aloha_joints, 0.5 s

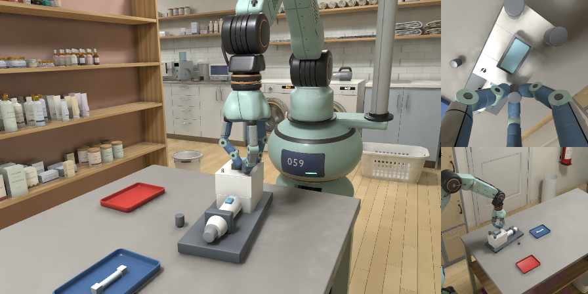R joints -1 27 94 0 50 -99, 511 7 934, 0 0 -100, -17 99 0, 14, tips 0 -15 146, 13 8 146, -13 7 146. Torso joints 256. Base. Camera 1120 284 1145, -84 -47 -26, -48 88 -3
[-0.014, 0.477, 1.640, -0.004, 0.867, -1.726, 0.10, 0.000, -0.015, 0.146, 0.013, 0.008, 0.146, -0.013, 0.007, 0.146, 0.256, 0.000, 0.000, 0.000]

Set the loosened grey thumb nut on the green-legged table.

[-0.015, 0.469, 1.645, -0.004, 0.862, -2.789, 0.00, 0.000, -0.003, 0.140, -0.001, -0.001, 0.138, 0.001, -0.001, 0.137, 0.256, 0.000, 0.000, 0.000]
